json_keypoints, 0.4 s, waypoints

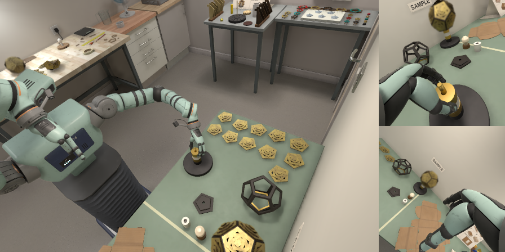R 405 -17 500, 0 0 -100, 100 0 0, 61, tips 13 -11 103, 13 89 104, 5 37 62. L 507 352 107, -8 -39 -92, -98 21 -1, 44, tips 12 -10 105, 18 -66 105, 3 -67 105. Base. Camera 942 -58 927, -50 47 -73, 79 59 -16
{"right": {"points": [404.7, -17.5, 619.7, 364.3, -17.5, 499.8, 445.0, -17.4, 499.7], "thumb": [12.7, -10.6, 103.2], "index": [13.1, 88.8, 103.9], "middle": [4.7, 36.6, 62.4]}, "left": {"points": [515.7, 399.0, 216.9, 475.1, 358.7, 106.5, 538.1, 345.1, 107.2], "thumb": [11.8, -9.7, 104.5], "index": [18.2, -66.2, 105.2], "middle": [3.2, -67.3, 105.1]}, "base": [0.0, 0.0, 0.000]}

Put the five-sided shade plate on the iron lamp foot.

{"right": {"points": [405.0, -17.4, 619.6, 364.6, -17.4, 499.6, 445.4, -17.3, 499.6], "thumb": [12.6, -10.3, 103.3], "index": [13.8, 89.0, 104.3], "middle": [4.7, 36.6, 62.3]}, "left": {"points": [518.3, 398.9, 252.7, 465.7, 363.4, 141.6, 552.7, 344.6, 142.0], "thumb": [12.6, 3.7, 104.5], "index": [18.2, -82.1, 105.2], "middle": [3.2, -82.7, 105.1]}, "base": [0.0, 0.2, 0.000]}
